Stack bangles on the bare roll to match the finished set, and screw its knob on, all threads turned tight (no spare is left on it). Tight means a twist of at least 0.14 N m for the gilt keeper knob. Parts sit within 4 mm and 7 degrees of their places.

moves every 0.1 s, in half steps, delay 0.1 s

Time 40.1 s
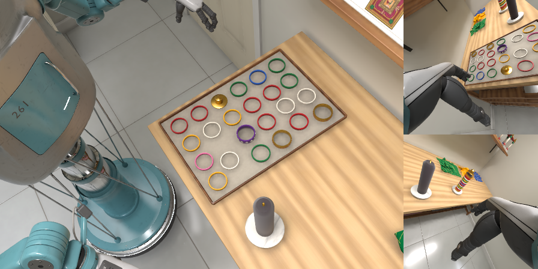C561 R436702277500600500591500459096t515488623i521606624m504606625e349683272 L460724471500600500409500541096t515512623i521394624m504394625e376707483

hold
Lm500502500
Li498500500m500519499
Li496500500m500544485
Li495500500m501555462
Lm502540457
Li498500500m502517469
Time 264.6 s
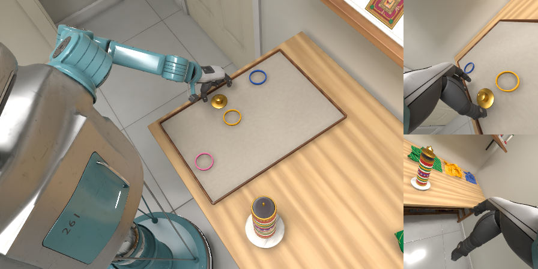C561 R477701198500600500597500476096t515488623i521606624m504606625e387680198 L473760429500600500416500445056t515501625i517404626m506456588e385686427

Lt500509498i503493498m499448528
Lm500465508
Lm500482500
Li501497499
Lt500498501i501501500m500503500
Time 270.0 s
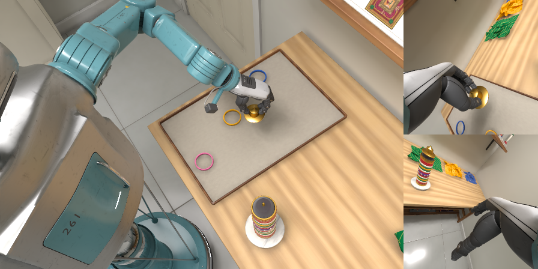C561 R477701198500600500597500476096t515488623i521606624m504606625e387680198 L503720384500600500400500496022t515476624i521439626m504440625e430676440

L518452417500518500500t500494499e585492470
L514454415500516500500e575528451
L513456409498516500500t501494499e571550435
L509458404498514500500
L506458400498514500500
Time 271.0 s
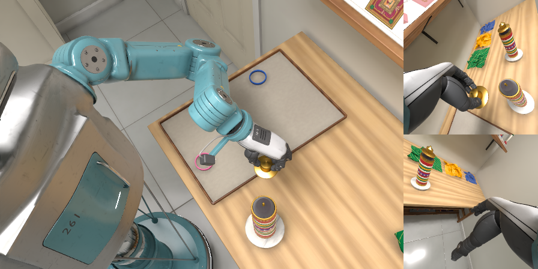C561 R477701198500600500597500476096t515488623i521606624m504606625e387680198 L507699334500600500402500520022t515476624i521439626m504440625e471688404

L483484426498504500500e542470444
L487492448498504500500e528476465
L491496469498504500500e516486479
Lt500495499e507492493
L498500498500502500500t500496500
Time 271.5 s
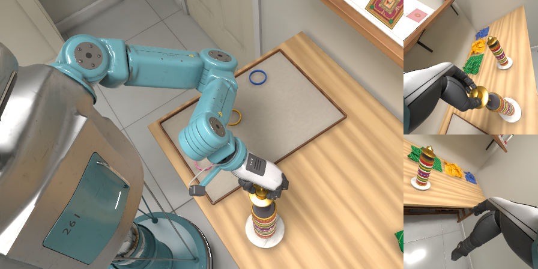C561 R477701198500600500597500476096t515488623i521606624m504606625e387680198 L503696319500600500403500523022t515476624i521439626m504440625e480683390

hold
Lt501496499
Lt501497499i500503499
L502508498
L505520494
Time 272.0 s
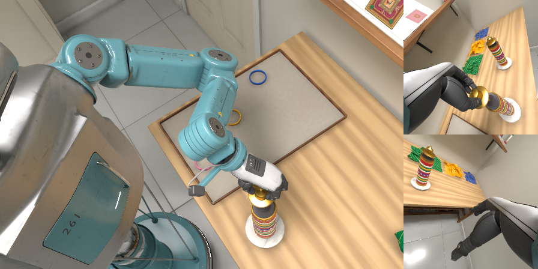C561 R477701198500600500597500476096t515488623i521606624m504606625e387680198 L503697319500600500403500524022t515477624i521440626m504440625e480682390

L505532494t500495499i499503499
L502538496t500494499
L500538500t500493499i499504499m501502500
L500536500
L500530500
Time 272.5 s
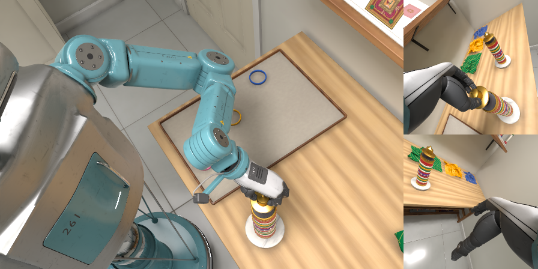C561 R477701198500600500597500476096t515488623i521606624m504606625e387680198 L504705318500600500403500523022t515476624i521439626m504440625e478685392

L500522500t500495499
L500516500
L500514500t500496499i500504499
L500512500
L500512500
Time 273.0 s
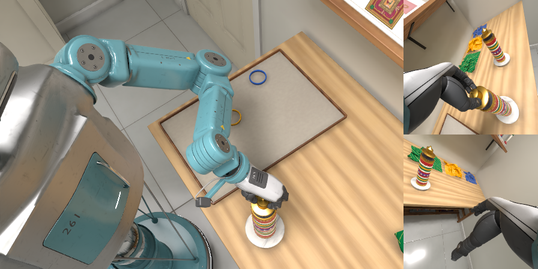C561 R477701198500600500597500476096t515488623i521606624m504606625e387680198 L504711318500600500403500523022t515477624i521440626m505440625e476688393

L500508500
L498504500
Lt501494499
Lt501493499i500504499
Lt501492499
Lt502490499i500505499m500503499
L498506500500508500500t502488498i499507498
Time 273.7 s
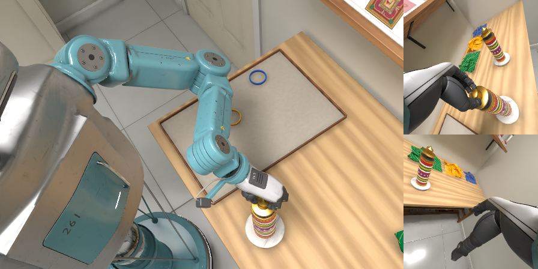C561 R477701198500600500597500476096t515488623i521606624m504606625e387680198 L504712319500600500403500523021t515476624i521440626m505440625e475688394

L498510500500518500500
L500512500500528502500t501491498
L500516500502540502500t501492499i500506498
L500516500502568502500t501493499i500505498
L500512500500592500500t500493499
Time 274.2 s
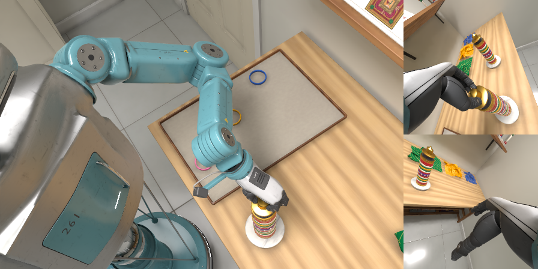C561 R477701198500600500597500476096t515488623i521606624m504606625e387680198 L504713318500600500412500547021t516476625i521441626m504440625e475686399

L500508502500602500500
L500506504500604500500
L502506504500606500500t498490498i500505499
L506506505500606500500
L506506503500604500500
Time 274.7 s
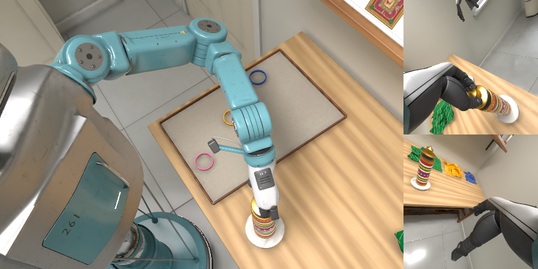C561 R477701198500600500597500476096t515488623i521606624m504606625e387680198 L503713318500600501483499599021t517476625i521440625m504441625e476677408

L506508501500604502500
L506508501500606502500t497492498
L504506500498606500500
L504508500498606500500
L504508500500606500500
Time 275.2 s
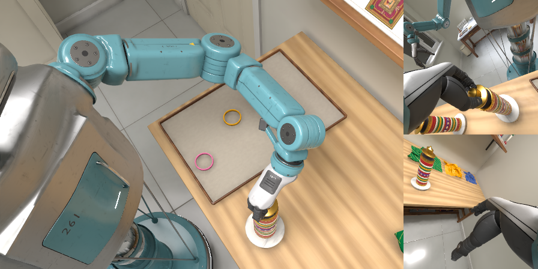C561 R477701198500600500597500476096t515488623i521606624m504606625e387680198 L503713318500600499569501572021t517476624i521440626m504440625e484675394

L502508498502608498500t496492498m500503498e527462406
L502506498500598498500t496491498i499507498m500504498e526446422
L504506498500560500500t496490498
Lt497489498
Li500508498
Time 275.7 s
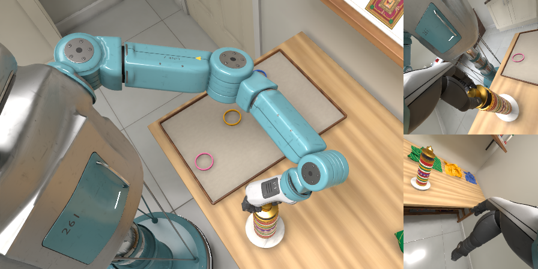C561 R477701198500600500597500476096t515488623i521606624m504606625e387680198 L503713319499600500600501507020t516475624i521440626m504440625e490666374

L504506498t497490498i500508497m500505498
hold
Lt498494499i499505499m500503499
L502502498t500498500i500501500m500501500e504490500
L502498498t501501500i500499500m500499500e504486502
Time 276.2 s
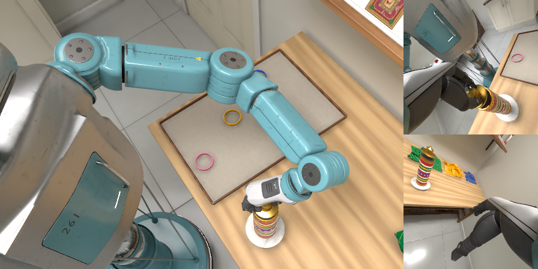C561 R477701198500600500597500476096t515488623i521606624m504606625e387680198 L504713319499600500600501507021t515475624i521440626m504439625e490666374

L502494498t501501500i500498500m500499500e504486502
L502492498500496500500t500502500i500498500m500498500e504488504
L502494498500490500500t500503500i500499500m500498500
L502498498500472498500t500504500i499496499m500493500
L502498498500436498500t500502500i499494498m500493500
